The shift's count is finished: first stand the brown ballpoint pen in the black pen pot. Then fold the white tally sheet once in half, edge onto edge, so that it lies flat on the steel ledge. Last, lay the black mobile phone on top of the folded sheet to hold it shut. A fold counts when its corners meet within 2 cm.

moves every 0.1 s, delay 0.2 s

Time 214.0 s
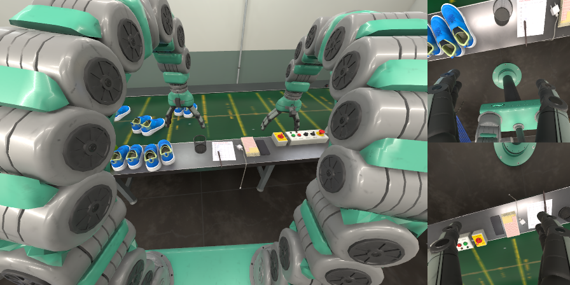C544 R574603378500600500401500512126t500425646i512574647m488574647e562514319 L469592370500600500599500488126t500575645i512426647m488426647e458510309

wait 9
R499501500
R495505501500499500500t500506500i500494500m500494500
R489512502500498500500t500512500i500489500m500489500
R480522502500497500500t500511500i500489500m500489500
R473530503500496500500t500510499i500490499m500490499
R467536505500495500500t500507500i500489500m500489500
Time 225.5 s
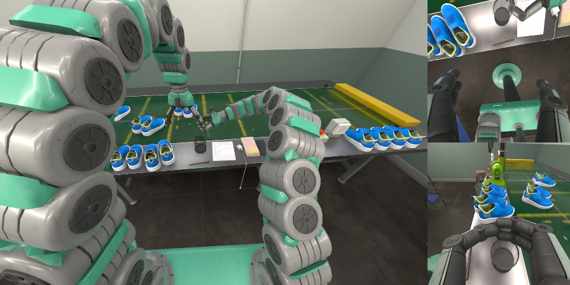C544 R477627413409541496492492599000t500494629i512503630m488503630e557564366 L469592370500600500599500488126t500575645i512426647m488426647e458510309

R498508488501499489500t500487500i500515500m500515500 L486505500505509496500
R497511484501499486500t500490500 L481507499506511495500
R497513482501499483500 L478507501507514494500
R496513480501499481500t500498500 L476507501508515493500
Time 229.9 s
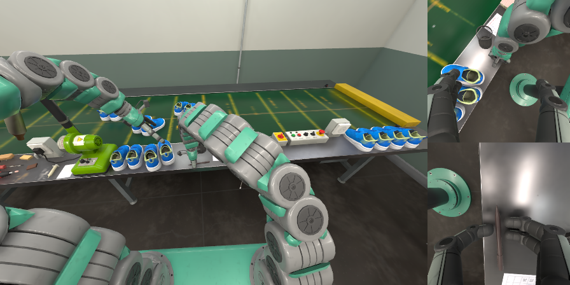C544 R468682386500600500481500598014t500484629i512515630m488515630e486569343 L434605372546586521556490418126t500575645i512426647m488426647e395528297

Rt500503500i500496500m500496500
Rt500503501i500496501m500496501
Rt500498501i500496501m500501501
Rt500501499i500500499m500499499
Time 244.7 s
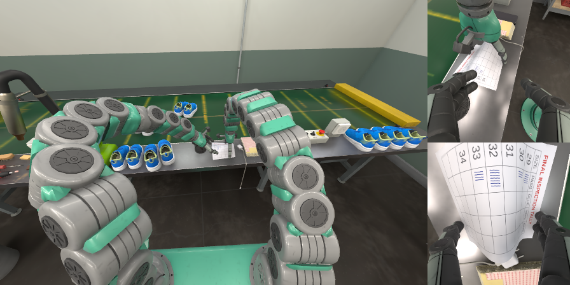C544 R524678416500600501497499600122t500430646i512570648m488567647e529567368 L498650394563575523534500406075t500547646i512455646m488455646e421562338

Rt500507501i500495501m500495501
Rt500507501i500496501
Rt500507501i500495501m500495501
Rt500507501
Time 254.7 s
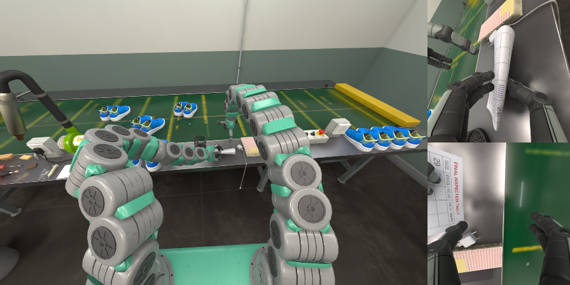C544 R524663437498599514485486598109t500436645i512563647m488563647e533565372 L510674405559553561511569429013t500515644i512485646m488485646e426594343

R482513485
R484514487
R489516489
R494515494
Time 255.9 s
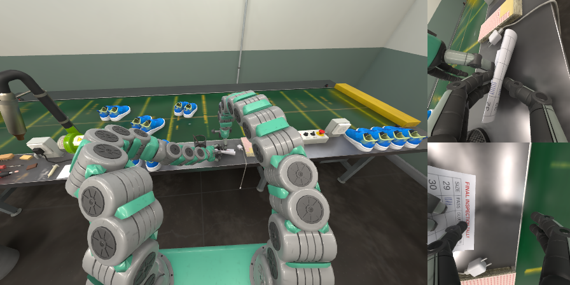C544 R515675430498599513485487598110t500436645i512563647m488563647e526569370 L510674405559553561511569429013t500515644i512485646m488485646e426594343

R501501500 L500500499
R501501499501501500500 L500500498e503495502
R502501497501502500500 L500500497e504493503
R502501495501502500500 L500500496e504493503
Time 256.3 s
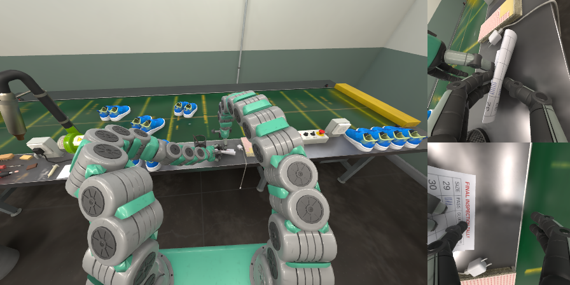C544 R515675430498599513485487598109t500436645i512563647m488563647e526569370 L510674405559553561511569429013t500515644i512485646m488485646e426594343

R503501494501502500500 L500500496
R503501494501502500500 L500500495
R503502494501502500500t500498500 L500500496e505494502
R502502495500502500500 L500500496e506493503
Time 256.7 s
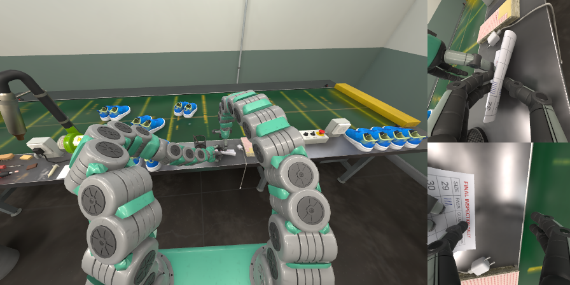C544 R516675428498599513488487598109t500437645i512563647m488563647e525568369 L510674403559553561511569429013t500515644i512485646m488485646e427592344

R501502496 Le505495502
L500500498
hold
R501501499
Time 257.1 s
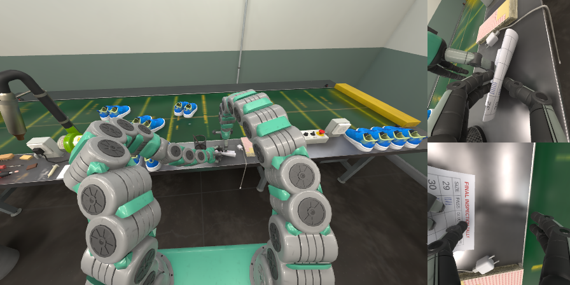C544 R517675427499599513490487599110t500436645i512563647m488563647e525567368 L510674402559553561511569429013t500515644i512485646m488485646e429590345

hold
hold
hold
R500499500
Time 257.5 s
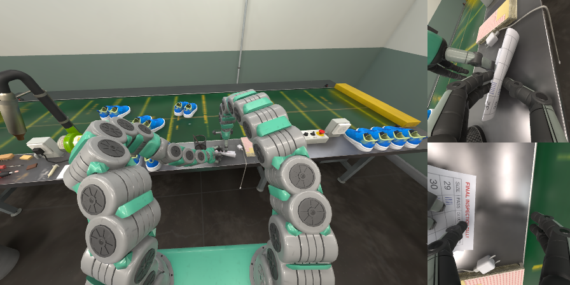C544 R517675426499599513490487599110t500436645i512563647m488563647e525567367 L510674402559553561511569429013t500515644i512485646m488485646e429590345

R500497500
R500495498
R501495496t500501500
R502498495
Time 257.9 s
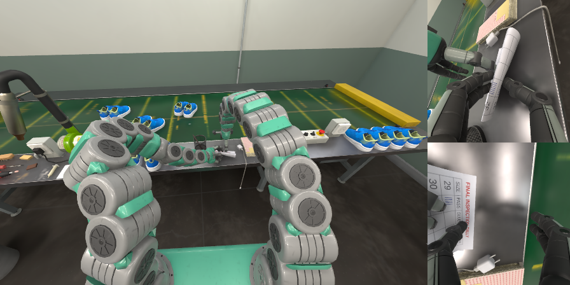C544 R517675426499599513490486599110t500435645i512563647m488563647e525567367 L510674401559553561511569429013t500515644i512485646m488485646e429590345

R502502496
R501504497
R500504499
R500504500
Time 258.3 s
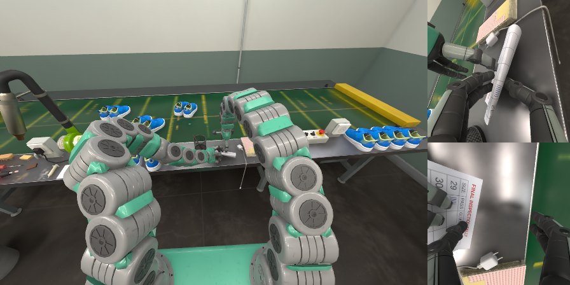C544 R518674424499599514490486599109t500436645i512563647m488563647e525565366 L510674401559553561511569429013t500515644i512485646m488485646e429590345

R500503500
R500503500
hold
hold
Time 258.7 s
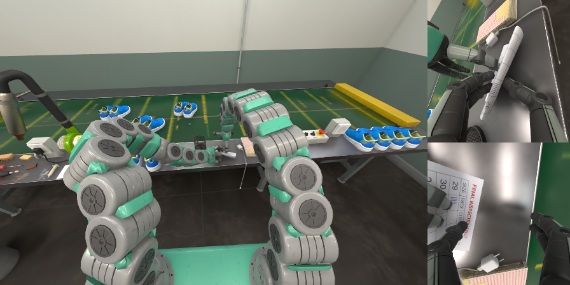C544 R518675424499599513490487599109t500436645i512563647m488563647e525566366 L510674402559553561511569429013t500515644i512485646m488485646e429590345

hold
R500503500
R500503501 L500500501
R500503503 L500500503
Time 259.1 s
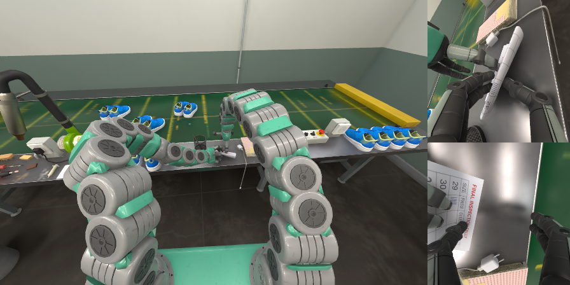C544 R518675424499599513490487599109t500436645i512563647m488563647e525566366 L510674402559553561511569429013t500515644i512485646m488485646e429590345

R500503505t500500501 L500500505
R499503507 L499501506
R499503507 L499501506
R500503505t500504501 L499500506
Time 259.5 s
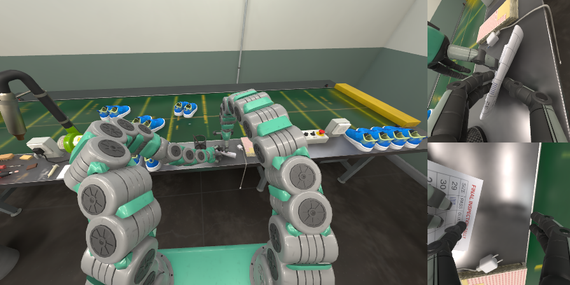C544 R518676425499599513490487599112t500434645i512563647m488563647e526567367 L510674403559553561511569429013t500515644i512485646m488485646e429590345

Rt500505501
Rt500506501
Rt500506501
Rt500506501
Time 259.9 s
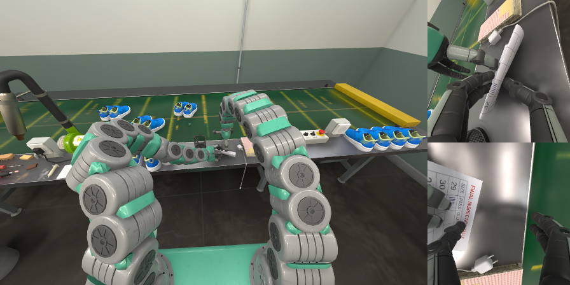C544 R518676427499599512490487599113t500433645i512563647m488563647e526568369 L510674405559553561511569429013t500515644i512485646m488485646e429591345

hold
Rt500505501
L499499499t500501501i500499501m500499501
Rt500505502 L495497494t500515504i500485503m500485503
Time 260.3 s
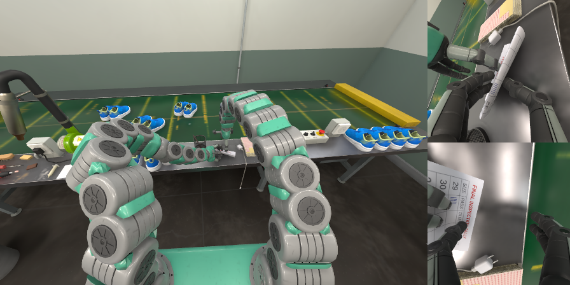C544 R518676427499599512490487599110t500435645i512563647m488563647e526568369 L510674405559553561511569429013t500515644i512485646m488485646e429591345

L490494490t500536504i500464503m500464503
L486491486t500543500i500459501m500459501
L485489483t500536498i500465498m500465498
L486487481499502501500t500533495
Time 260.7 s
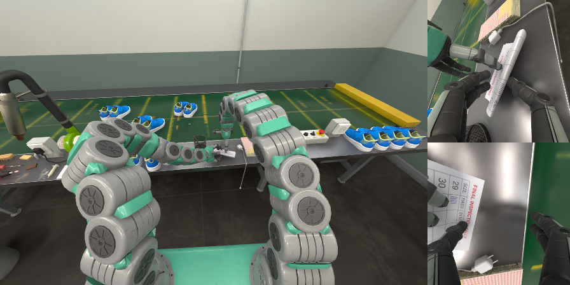C544 R518675427499599512490488599109t500436646i512563647m488563647e526568369 L508672403559553561511569429040t500528648i512472649m488472649e427589344

Rt500504501 L488485481497505502500t500530494
L494483481494510503500t500526493
L502488481491514503500t500512496
L514501486489516504500t500496502
